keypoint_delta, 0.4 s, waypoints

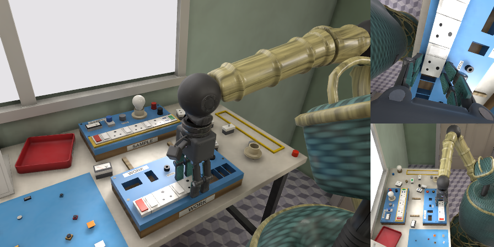R 40 443 464, 0 100 1, -56 0 83, 54. Camera 509, 3 52 85, 100 -5 0

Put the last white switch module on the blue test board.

R505475511499501498501501499
